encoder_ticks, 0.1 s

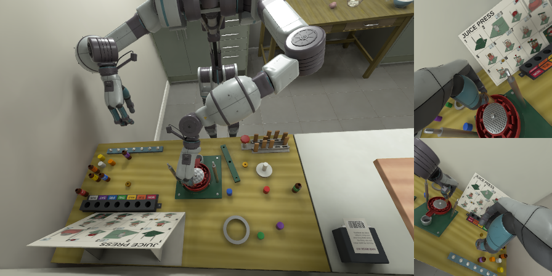R joints 39 68 -17 130 60 -89 43, 539 -351 347, 1 0 -100, 100 0 1, 41, tips 21 27 153, 34 89 154, 9 88 155. L joints 97 16 -109 89 47 -59 84, 754 -120 158, 7 -2 -100, -99 15 -8, 0, tips 22 -45 153, 26 -67 156, 9 -56 78. Torso joints 570. Base. Camera 1045 54 899, -55 -12 -82, -2 99 -13
2495,2821,1856,3530,2726,1037,2538,41,21,27,153,34,89,154,9,88,155,3147,2231,809,3063,2579,1378,3004,0,22,-45,153,26,-67,156,9,-56,78,570,0,0,2048

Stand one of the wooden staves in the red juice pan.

2495,2822,1857,3531,2727,1037,2539,41,21,28,153,33,89,155,9,89,155,3150,2232,812,3066,2581,1375,3002,1,25,-59,148,28,-52,150,9,-56,78,570,0,0,2048
